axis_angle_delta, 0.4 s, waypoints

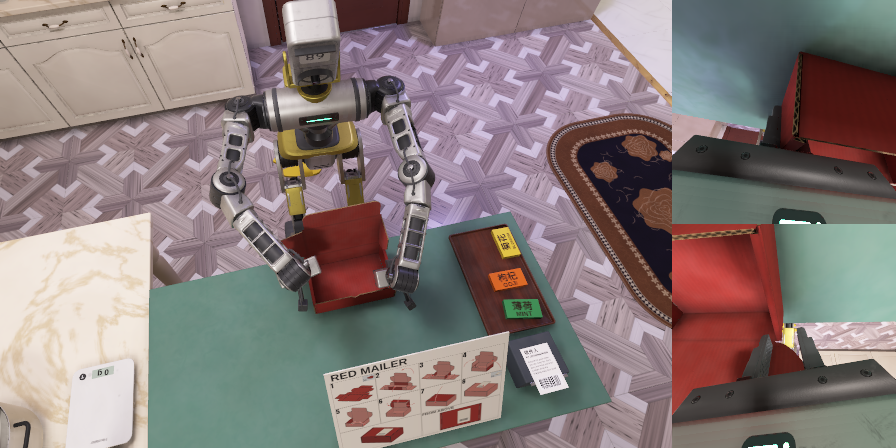R 489 -113 890, -48 5 -88, 18 -97 -16, 36. L 503 138 809, -51 -3 -86, 6 -100 0, 9. Base. Camera 996 -61 1960, -51 5 -86, 15 99 -3

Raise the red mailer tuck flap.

right position: 0.4 -4.1 7.0; rotation: 0.77 -0.39 0.50 44.8; gripper: 3.9
left position: -0.1 0.0 -1.6; rotation: 0.03 0.09 1.00 0.3; gripper: 0.4
base: 0.0 0.0 0.0
